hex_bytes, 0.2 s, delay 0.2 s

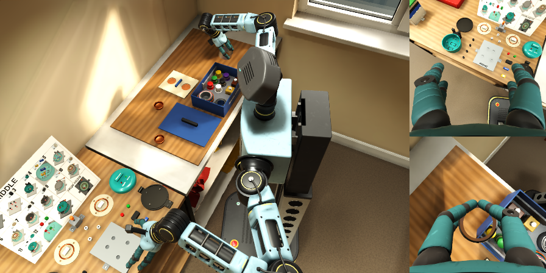R 37 1154 1351, 46 88 13, 23 2 -97, 0, tips 19 -8 131, 19 8 131, -19 42 132, -19 -42 132. L -279 1004 308, -61 79 4, 6 0 100, 112, tips 19 66 131, 19 -66 131, -19 -66 131, -19 66 131. Base. Camera 1316, -6 82 57, 100 7 0

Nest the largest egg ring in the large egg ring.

8089E180474E79399EFEE8008008008008008008008008008008008007FD7FD7FD800800800000800800800800800800800800800800800800800800800
